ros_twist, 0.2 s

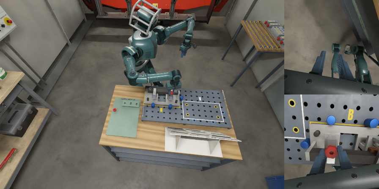R 516 -215 1002, 0 0 -100, -61 -80 0, 29. L 349 215 1028, 0 0 -100, -14 -99 0, 30. Base. Camera 792 -849 1915, -40 41 -82, 74 67 -3

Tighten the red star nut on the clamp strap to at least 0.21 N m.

right_twist: {linear: {x: 0.000, y: 0.002, z: 0.000}, angular: {x: -0.03, y: 0.00, z: -2.09}}
right_gripper: {position: 0.000}
left_twist: {linear: {x: 0.000, y: 0.000, z: 0.000}, angular: {x: 0.00, y: 0.00, z: 0.00}}
left_gripper: {position: 0.030}
cmd_vel: {linear: {x: 0.000, y: 0.000}, angular: {z: 0.00}}
